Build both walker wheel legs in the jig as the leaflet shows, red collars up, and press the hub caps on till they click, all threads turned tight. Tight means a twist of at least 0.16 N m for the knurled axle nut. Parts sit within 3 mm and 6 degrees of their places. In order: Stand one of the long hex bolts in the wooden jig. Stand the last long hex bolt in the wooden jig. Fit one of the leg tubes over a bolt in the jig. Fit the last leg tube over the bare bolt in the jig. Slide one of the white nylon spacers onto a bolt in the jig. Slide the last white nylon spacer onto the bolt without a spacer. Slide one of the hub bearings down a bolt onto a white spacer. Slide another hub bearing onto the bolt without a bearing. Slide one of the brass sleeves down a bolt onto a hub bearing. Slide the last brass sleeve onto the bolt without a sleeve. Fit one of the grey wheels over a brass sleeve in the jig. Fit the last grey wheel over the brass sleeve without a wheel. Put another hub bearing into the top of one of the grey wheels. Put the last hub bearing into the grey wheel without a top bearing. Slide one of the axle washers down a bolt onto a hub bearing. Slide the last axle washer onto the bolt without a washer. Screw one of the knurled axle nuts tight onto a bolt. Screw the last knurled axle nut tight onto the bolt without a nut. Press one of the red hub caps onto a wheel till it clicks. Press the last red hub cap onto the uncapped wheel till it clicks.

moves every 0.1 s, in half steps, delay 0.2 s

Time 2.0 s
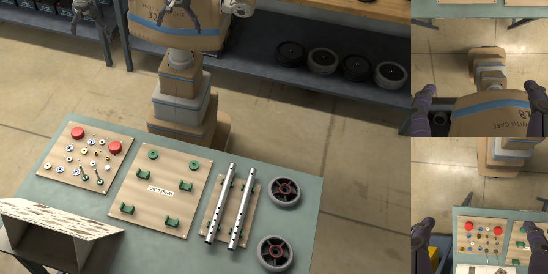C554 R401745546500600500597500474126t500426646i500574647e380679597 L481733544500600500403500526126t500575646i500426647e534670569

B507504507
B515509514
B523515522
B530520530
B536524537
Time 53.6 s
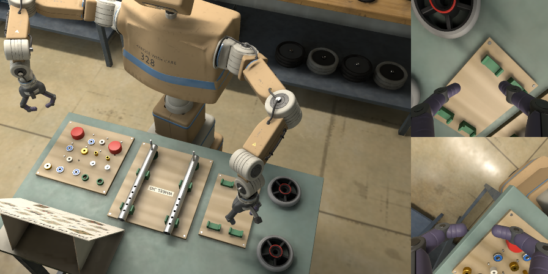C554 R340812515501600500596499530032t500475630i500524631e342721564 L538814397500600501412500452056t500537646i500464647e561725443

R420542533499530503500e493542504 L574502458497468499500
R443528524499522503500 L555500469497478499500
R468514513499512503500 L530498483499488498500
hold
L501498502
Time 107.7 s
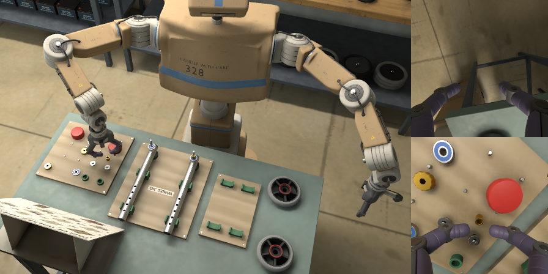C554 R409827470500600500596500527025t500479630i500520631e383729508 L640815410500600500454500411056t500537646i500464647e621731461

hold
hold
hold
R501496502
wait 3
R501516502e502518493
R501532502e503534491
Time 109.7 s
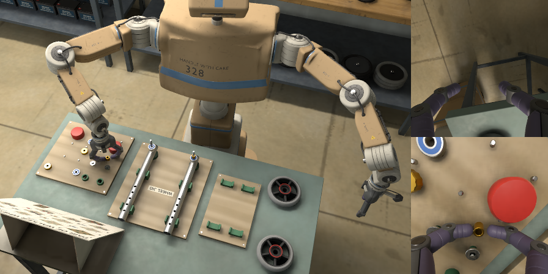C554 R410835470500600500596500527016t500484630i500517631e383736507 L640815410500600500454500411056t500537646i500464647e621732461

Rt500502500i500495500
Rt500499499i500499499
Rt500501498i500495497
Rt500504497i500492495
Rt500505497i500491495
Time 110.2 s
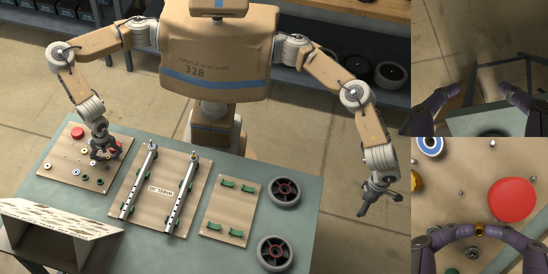C554 R410835470500600500596500527011t500485630i500513631e383736507 L640815410500600500454500411056t500537646i500464647e621732461

R499494503t500506497i500491496
R501470502
R505446503
R523432505t500506498
R546430506
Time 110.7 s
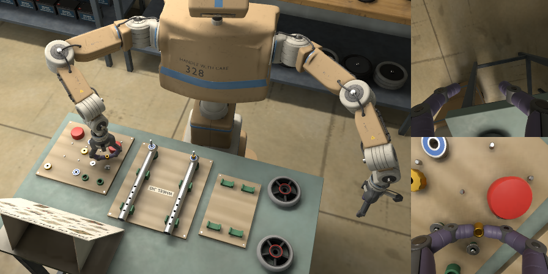C554 R410831470500600500596500527009t500486629i500511630e383735507 L640815410500600500454500411056t500537646i500464647e621732461

R571430505
R589432506e538452457
R597436505e553438450
R601440506e562440447
R608452508e570454445
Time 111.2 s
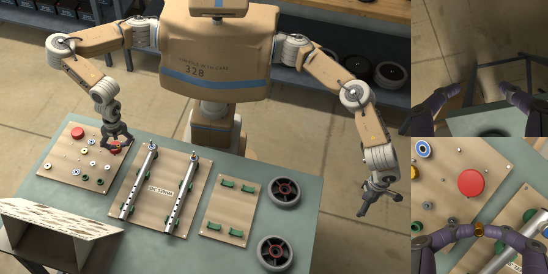C554 R426814471500600499596500527009t500487629i500512630e387725504 L640815410500600500454500411056t500537646i500464647e621732461

R606470508
R592486509
R568496507
R535500505
hold
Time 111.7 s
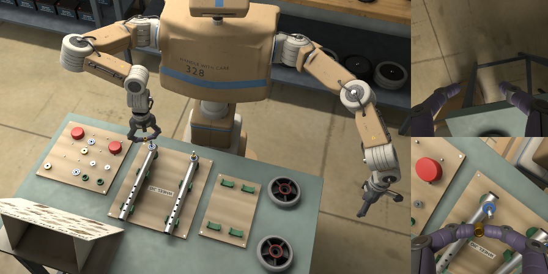C554 R451806472499600500596501527009t500487629i500512630e404714490 L640816410500600500454500411056t500537646i500464647e621732461

hold
hold
hold
hold
hold
R497498503
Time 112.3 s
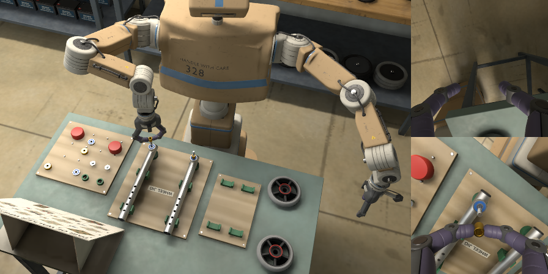C554 R454806472500600500596500527009t500487629i500512630e408715488 L640815410500600500454500411056t500537646i500464647e621731461

hold
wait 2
R498502513
R495508523
R496512520
R497514509
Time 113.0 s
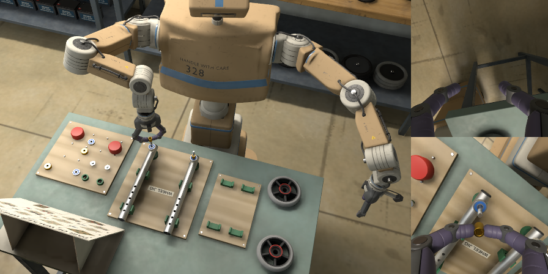C554 R454806473500600500596500527009t500487629i500512630e407715488 L640815410500600500454500411056t500537646i500464647e621731461

R499514504
R499516503
R499526503
R499538503
R498540501
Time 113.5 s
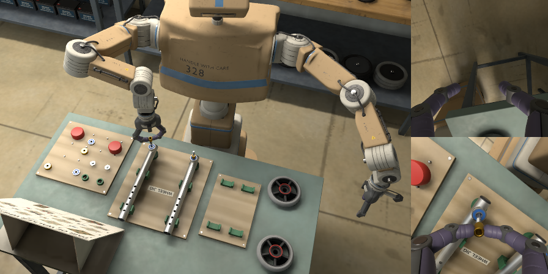C554 R453810475500600500596500527009t500487629i500512630e407718487 L640815410500600500454500411056t500537646i500464647e621731461

R497538503
R497522503
hold
hold
hold
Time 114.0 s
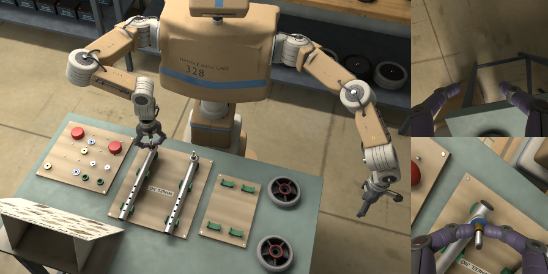C554 R453820475500600500596500527009t500487629i500512630e407725485 L640815410500600500454500411056t500537646i500464647e621731461

R499498503500498500500t500503499i500495498
Rt500500499i500499500
R499498503500498500500t500498500i500502500
R499492503500498500500t500496500i500504500
R499470503t500490500i500511499e500474506
R497446503t500485500i500515499e494456515
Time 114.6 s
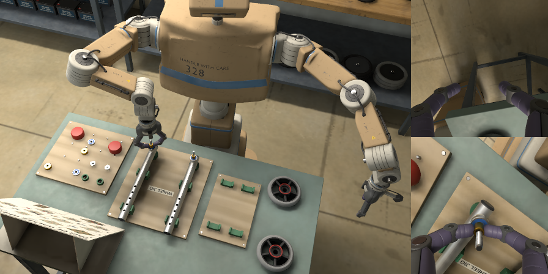C554 R453820475500600500596500528011t500485630i500513631e407725485 L640815410500600500454500411056t500537646i500464647e621731461

R483428506t500490500i500512500e482446529
R463430508i500506500
R433462514t500500501
R408496516t500501500
R398522517500502500500
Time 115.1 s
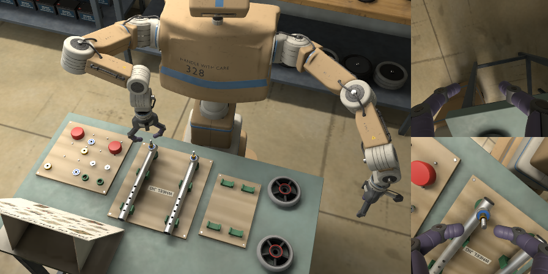C554 R450807475500600500596500528038t500472630i500527630e404715491 L640816410500600500454500411056t500537646i500464647e621731461

R398530517
R403534518
R401534519
R403536518e455532566
R403536518e464528563
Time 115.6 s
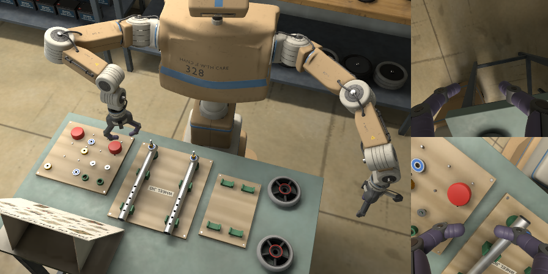C554 R426811479501600500596499528038t500473630i500527630e385722508 L640815410500600500454500411056t500537646i500464647e621732461

R405536517499502503500
R408534516
R425526515
R445518512
R470508506
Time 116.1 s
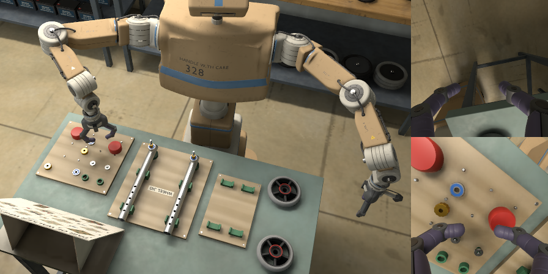C554 R401821483501600500596500527038t500473630i500527630e375730525 L640815410500600500454500411056t500537646i500464647e621731461

hold
R501498502
hold
hold
hold
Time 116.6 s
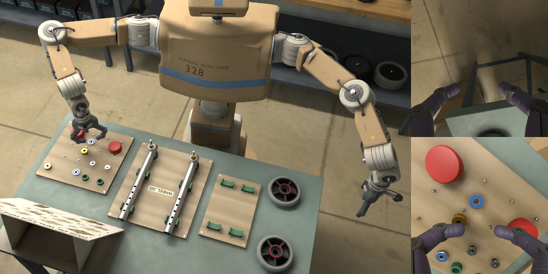C554 R393824484500600500596500527038t500473630i500527630e374732529 L640815410500600500454500411056t500537646i500464647e621731461

hold
R502496499
hold
hold
hold
B501498496
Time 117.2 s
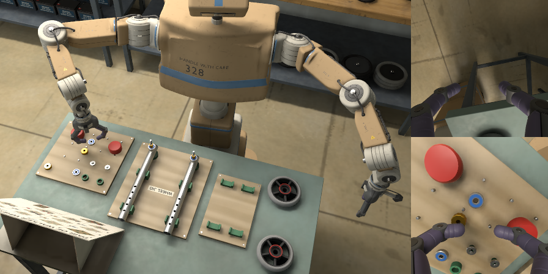C554 R394824484500600500596500527038t500473630i500527630e374732529 L640815410500600500454500411056t500537646i500464647e621731461

B503492484
B505483467
B507475451
R493502504 B509469439
B509465432
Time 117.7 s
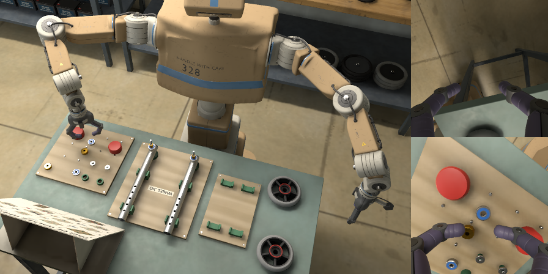C554 R386823491499600500598501521038t500473630i500527630e370732535 L627816402500600500448500414056t500537646i500464647e614731455

B509464430
B509466435
B508473447
B506480460
B503489478
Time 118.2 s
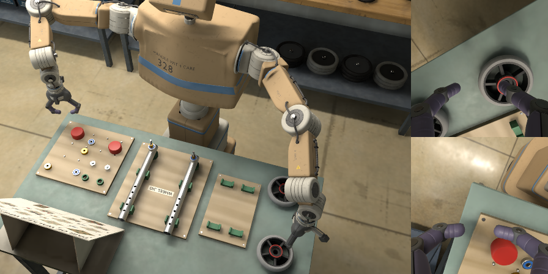C554 R360824522500600500600500498038t500473630i500527630e355732567 L574815380500600500430500428056t500537646i500464647e575731435

hold
hold
hold
hold
hold
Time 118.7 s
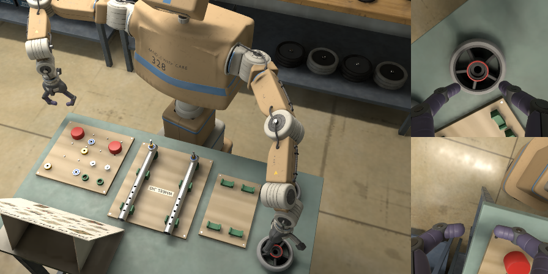C554 R356824530499600500600501492038t500473630i500527630e352732579 L562815376500600500426500432056t500537646i500464647e561732430

hold
hold
L505512503500512500500
L509528501500524500500e486528496
L510536499500530500500e484534495
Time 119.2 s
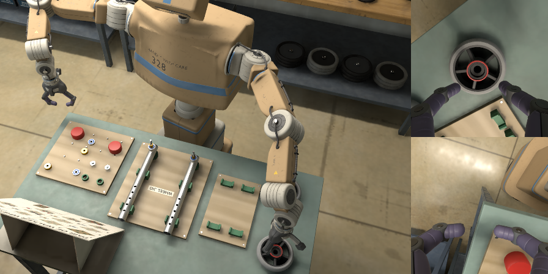C554 R355824530500600500600500492038t500473630i500527630e352732578 L562815376500600500426500433056t500537646i500464647e561731430

L510538499500530500500e484534497
L509534501498522501500e489536498
L505530503e489534499
L503526503e489528499
L499522504500502500500e487522498
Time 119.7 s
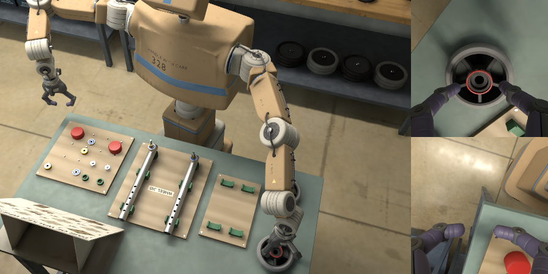C554 R356824530500600500600500492038t500473630i500527630e352732578 L564825375500600500413500451056t500537646i500464647e559739429

L499512504e491514499
Le496506499
L501498504
hold
hold
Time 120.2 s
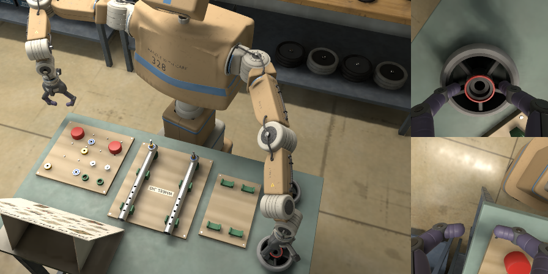C554 R356824530500600500600500492038t500473630i500527630e352732578 L564829375500600500412500452056t500537646i500464647e558743429

Lt500495500i500505500
hold
L499498504t500495500i500505500
Lt500494500i500505500
Lt500494500i500505500
Lt500494500i500505500
Lt500499500i500505500
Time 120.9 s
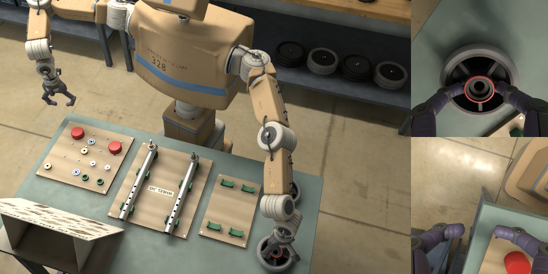C554 R356824530500600500600500492038t500473630i500527630e352732578 L564829375500600500412500452046t500531646i500469647e558743429

Lt500488496i500517495
Lt500476491i500533487
Lt500471488i500538482
L499492504t500478492i500530488
L499468504t500486496i500521494
L499442504
L493428511t500485495i500523492
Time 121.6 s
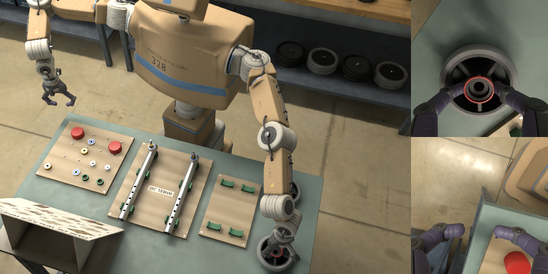C554 R356824530500600500600500492038t500473630i500527630e352732578 L564829375500600500412500452037t500526646i500472646e558743429

L480426523
L458436544t500481494i500528490
L439444563t500478492i500532487
L426450574t500475490i500536484e545460521
L420456576t500472488i500540481e525460517
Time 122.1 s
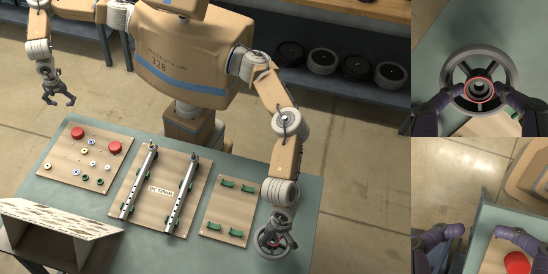C554 R356824530500600500600500492038t500473630i500527630e352732578 L558813380500600499412500452038t500526646i500472646e566730431

L417462579t500470486i500543478e506462511
L413462580t500470487e494460508
L416462581e482462504
L417462581e473464501
L419466578e464462499
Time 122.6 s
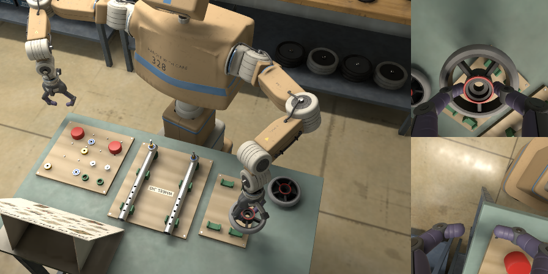C554 R356824530500600500600500492038t500473630i500527630e352732578 L537803399500600499412500452037t500525645i500472646e574720436

L417468579e455462498
L415472579e448470496
L414476582e438468498
L414484582e430466500
L412490584e422470501
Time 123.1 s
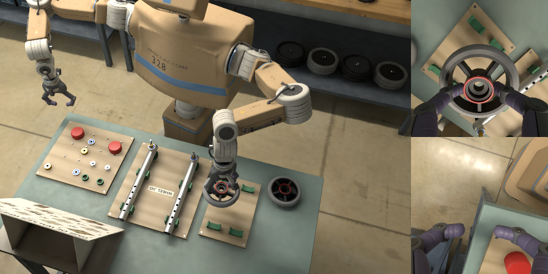C554 R355824530500600500600500492038t500473630i500527630e352732578 L516795418500600499412500452037t500525645i500472646e565711436

L412496584e416482501
L414500582e411490500
L414502582e406494504
L416502581e405498511
L414502582e401500519
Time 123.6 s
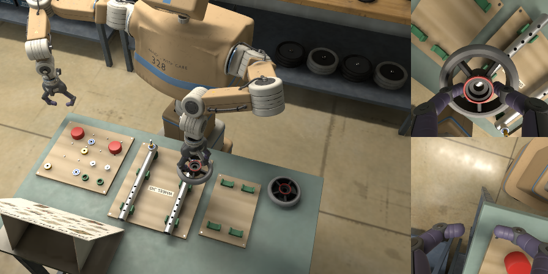C554 R355824530500600500600500492038t500473630i500527630e352732578 L493794438500600499412500452037t500525645i500472646e546704437

L414502582e399504526
L417502579e403504533
L417502581501498502500e404506541
L417500579e407506548
L419500578
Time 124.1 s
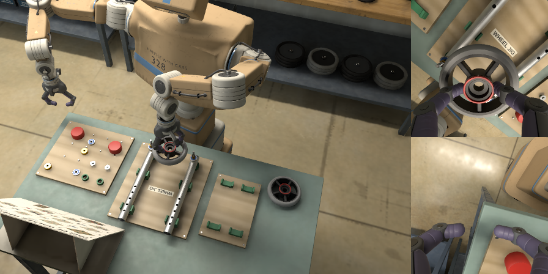C554 R355824530500600500600500492038t500473630i500527630e352732578 L471795459501600500412500452037t500525645i500472646e521704442

L433500565
L451500550
L475498525
L494498508
hold
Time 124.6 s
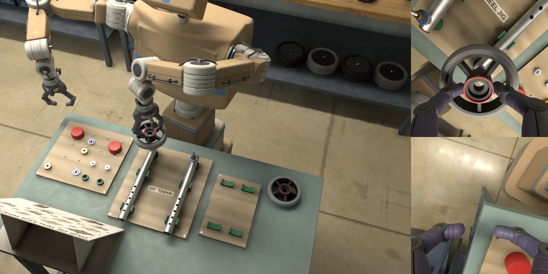C554 R355824530500600500600500492038t500473630i500527630e352732578 L453796475501600500413500451037t500525645i500472646e501706454

hold
L503496501
hold
hold
L504498501
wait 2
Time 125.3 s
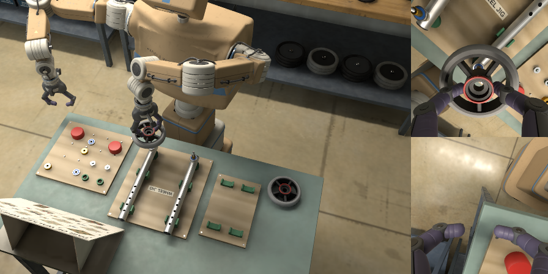C554 R355824530500600500600500492038t500473630i500527630e352732578 L453796475500600500413500451037t500525645i500472646e500706455

L504496501
hold
L504506499
L506522498
L506536498
L504540501
L503538501
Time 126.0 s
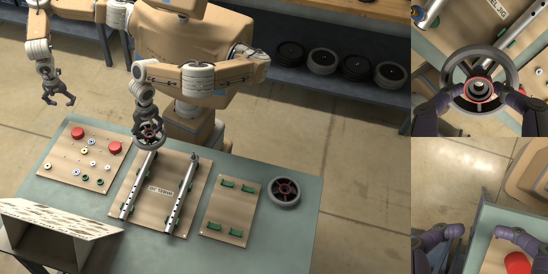C554 R355824530500600500600500492038t500473630i500527630e352732578 L453800475500600500413500451037t500525645i500472646e500707454

L503536501
L504528501
L504512501
hold
hold
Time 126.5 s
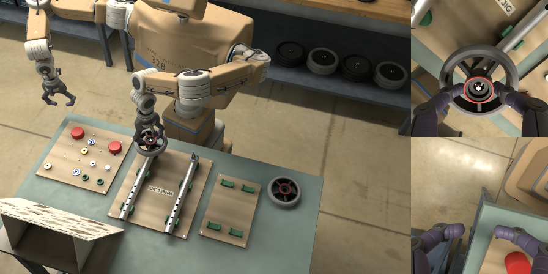C554 R355824530500600500600500492038t500473630i500527630e352732578 L453809475500600500413500451037t500525645i500472646e497714453

L502504499
L502512499
L504518499
L504516501t500471488i500544477
hold
L503500501
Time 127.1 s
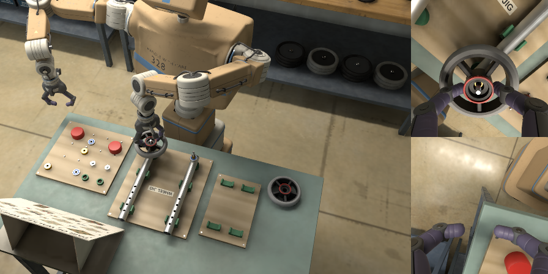C554 R355824530500600500600500492038t500473630i500527630e352732578 L453812474500600500413500451037t500525645i500472646e496716453

hold
hold
L503498501t500485495i500524491
Lt500499500i500501500
Lt500502500i500498500
Lt500504500i500496500
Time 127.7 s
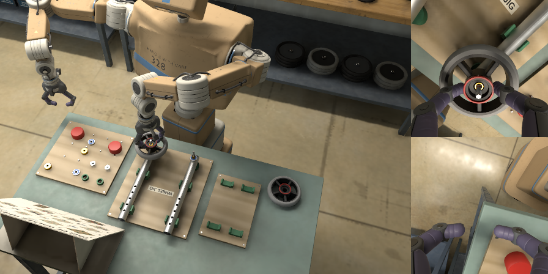C554 R355824530500600500600500492038t500473630i500527630e352732578 L453813474500600500413500451037t500526645i500472646e496717452

Lt500509500i500493500
Lt500510500i500492500
Lt500507500i500494500
Lt500502500i500498500
L504482501i500501500
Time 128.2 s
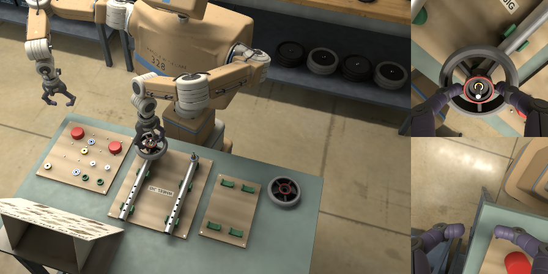C554 R355824530500600500600500492038t500473630i500527630e352732578 L453813474500600500413500451052t500534646i500465646e496717453

L504454501
L516436490
L540438476
L567458461e564464466
L585480446
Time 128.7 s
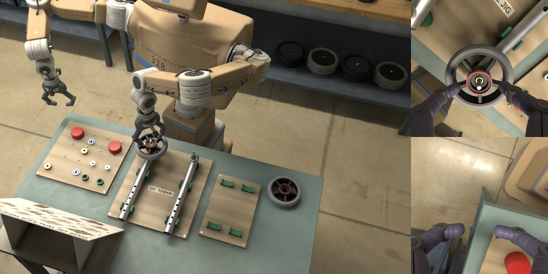C554 R355824530500600500600500492038t500473630i500527630e352732578 L454806474500600500413499451056t500537646i500464646e499712452

L594496441
L598500440
L597500442
L594500441499498498500
L596502440e595500476
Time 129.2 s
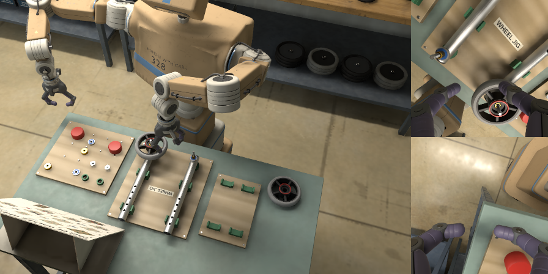C554 R355824530500600500600500492038t500473630i500527630e352732578 L474801461499600500413499451056t500537646i500464646e520707441

L594502441
L595504443
L595508443
L593514443
L594522441499498498500
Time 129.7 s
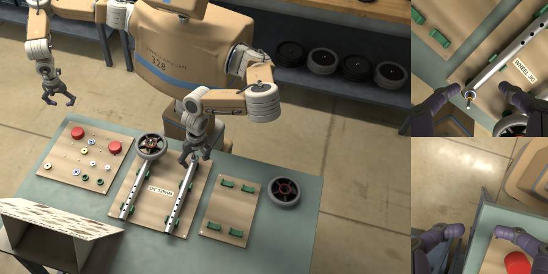C554 R355824530500600500600500492038t500473630i500527630e352732578 L498802445499600500413499450056t500537646i500464646e546709434

L590526442e581528509
L590530442e576530512
L589532445e573530516
L589532445
L581528452
